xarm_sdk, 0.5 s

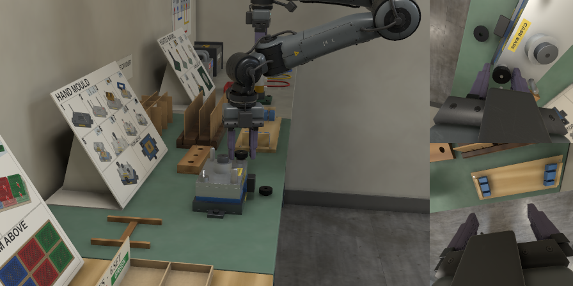R 249 -200 283, 0 0 -100, 0 -100 0, 94. L 264 198 92, 0 -1 -100, 97 24 0, 41. Base. Camera 148 1473 536, 13 -94 -31, -99 -14 1
right.set_servo_cartesian([249.5, -199.7, 283.4, 180.0, 0.0, 0.0])
right.set_gripper_position(850)
left.set_servo_cartesian([263.6, 197.8, 91.7, 180.0, 0.3, 104.1])
left.set_gripper_position(371)
base.move(0.0, 0.0, 0.0)

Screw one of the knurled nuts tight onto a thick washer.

right.set_servo_cartesian([249.8, -199.3, 283.5, 180.0, 0.0, 0.0])
left.set_servo_cartesian([265.0, 197.4, 92.6, 180.0, -0.1, 115.0])
left.set_gripper_position(9)
base.move(-0.1, 0.2, 0.0)
